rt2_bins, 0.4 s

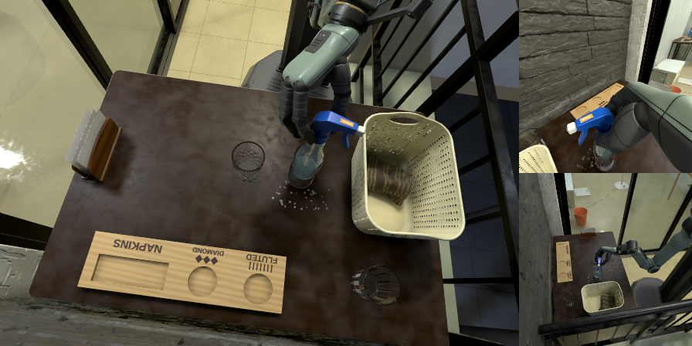R 645 106 963, 45 40 -80, 67 -74 0, 27, tips 20 32 148, 27 78 150, 5 79 150, -16 73 145. Base. Camera 929 70 1401, -36 -7 -93, -35 93 6

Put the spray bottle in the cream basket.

0 159 151 190 127 129 138 227 128 128 128 128 128 128 128 128 128 128 128 128 128 128 128
